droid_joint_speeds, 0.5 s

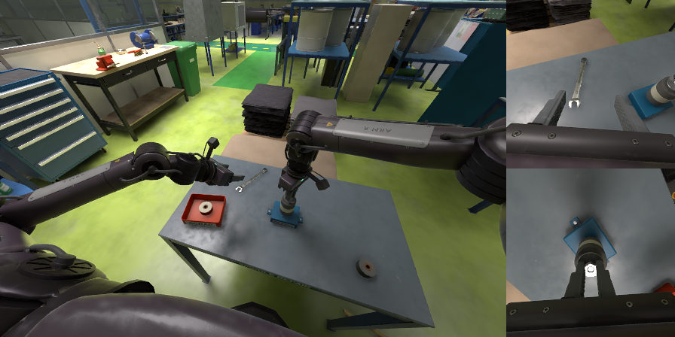R joints 106 7 -113 82 -71 19 -75, 507 -3 151, 0 0 -100, -86 50 0, 15. L joints 23 75 -28 129 -44 -24 -87, 514 215 198, 68 -31 -66, -42 -91 0, 72. Torso joints 754. Base. Camera 132 25 647, 67 20 -71, 29 -96 0

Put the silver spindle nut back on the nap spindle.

[-0.01, 0.00, 0.01, 0.00, 0.00, -0.01, 2.01, 1.00, 0.00, 0.00, 0.00, 0.00, 0.01, 0.00, 0.00, 0.35, 0.002, 0.000, 0.000, 0.000]
